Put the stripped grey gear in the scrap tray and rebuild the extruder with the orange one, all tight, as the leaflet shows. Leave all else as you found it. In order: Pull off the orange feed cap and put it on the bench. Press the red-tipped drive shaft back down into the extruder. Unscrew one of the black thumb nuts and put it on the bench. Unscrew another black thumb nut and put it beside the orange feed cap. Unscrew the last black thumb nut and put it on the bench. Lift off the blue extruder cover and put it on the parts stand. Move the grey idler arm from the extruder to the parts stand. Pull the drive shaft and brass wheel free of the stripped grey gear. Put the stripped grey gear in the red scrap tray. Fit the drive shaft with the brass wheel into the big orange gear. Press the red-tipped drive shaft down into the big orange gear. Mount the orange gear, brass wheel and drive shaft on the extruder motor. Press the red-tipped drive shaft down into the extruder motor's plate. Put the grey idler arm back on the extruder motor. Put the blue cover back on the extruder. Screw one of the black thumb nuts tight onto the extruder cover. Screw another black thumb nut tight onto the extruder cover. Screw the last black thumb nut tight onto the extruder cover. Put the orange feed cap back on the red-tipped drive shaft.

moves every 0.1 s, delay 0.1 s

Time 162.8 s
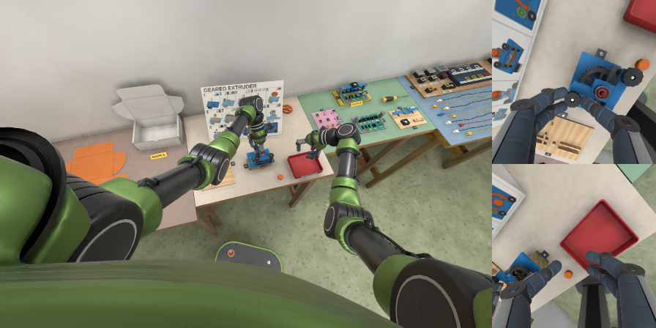C564 R567710363481598509588521457035t500473645i512525647m488526647e567646268 L511714373497600504547505412016t500516644i512483646m488484646e471634309 E513563

Lt500483492i500516494m500513495
Lt500481491i500518493m500515494
Lt500480490i500519492m500516493
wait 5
L499497499
hold
hold
L500498500499478499500
L500498500499455498500
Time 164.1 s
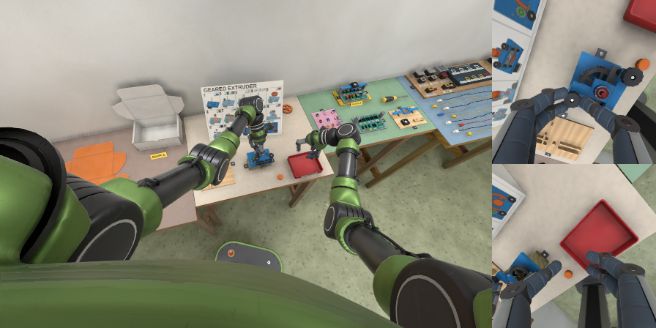C564 R567710363481598509588521456035t500473645i512525647m488526647e567646268 L511714373497600504551505414014t500515643i512483646m488485645e470634308 E513563

L500498500499437498500
L499498499500431498500
L500498499500430499500
L500498499500429499500
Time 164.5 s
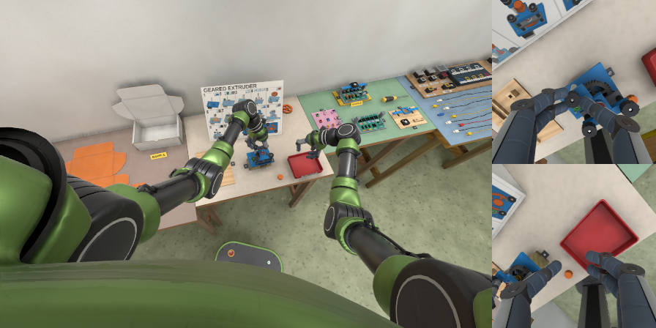C564 R567710363481598509588521457035t500473645i512526647m488526647e567646268 L511714373497600502592504461014t500515643i512483646m488485645e466641301 E513563

L500498500500429499500
L499498500501429499500
L499498500501430499500
L499498499501434499500t500484493i500516494m500513495
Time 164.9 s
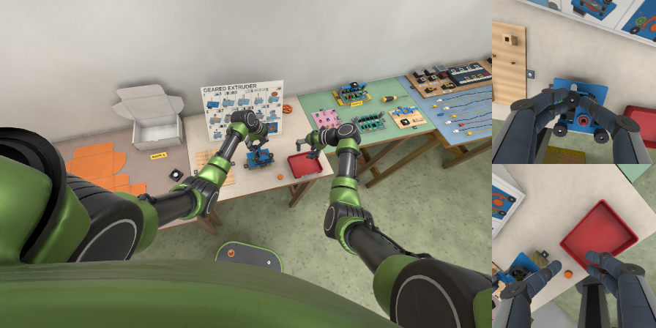C564 R567710363481598509588521457035t500473645i512526647m488526647e567646268 L511714374497600498587504549014t500515643i512483646m488485645e462649287 E513563

L499498499501451499500t500494497i500506498m500505498
L500499499501471499500t500501500i500499500m500499500
L499499499t500502500i500498500m500498500
Lt500502500i500497500m500497500
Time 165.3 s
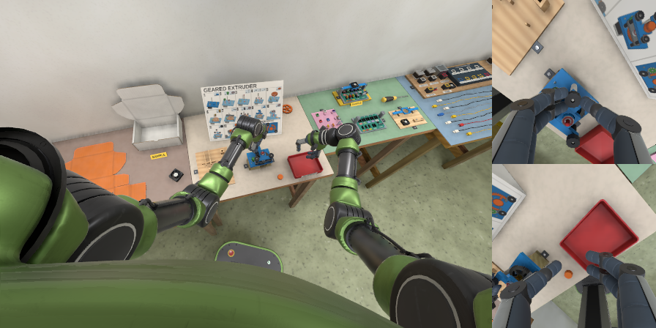C564 R567710363481598509588521457035t500473645i512525647m488526647e567646269 L511714374499600498558502581018t500518644i512482646m488483645e462650283 E513563

hold
Lm500499500
hold
Lt500499500
hold
Lt500499499
L499500499
Lt500499499
L499500499
hold
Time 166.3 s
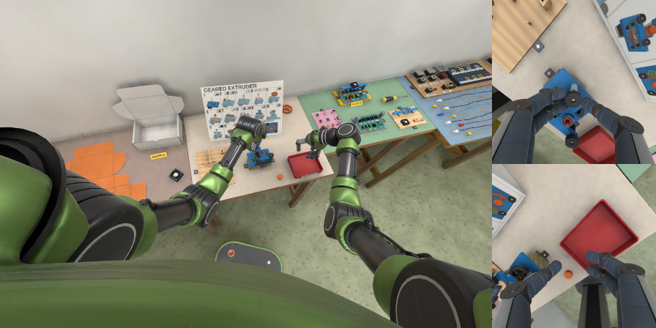C564 R567710363481598509588521457035t500473645i512525647m488526647e567646269 L511714374499600498558502582021t500519643i512480646m488482645e462650283 E513563

hold
L500499498500521501500t500498500
L500499498500542501500
L500498498500560500500
L500498498500567499500
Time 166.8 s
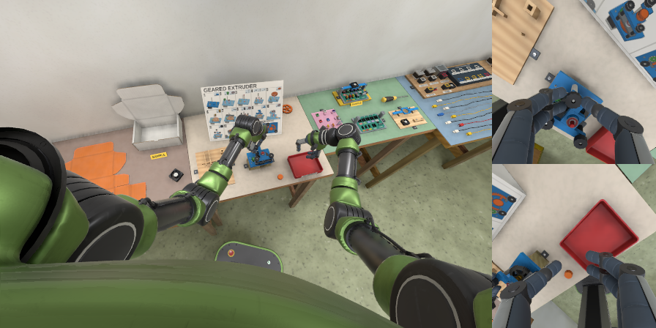C564 R567710363481598509588521457035t500473645i512525647m488526647e567646269 L511714373496600498583504556021t500519643i512480646m488482645e462649286 E513563

L500498498500570499500
L500498498500571499500
L500499498500571499500
L499498498499570499500
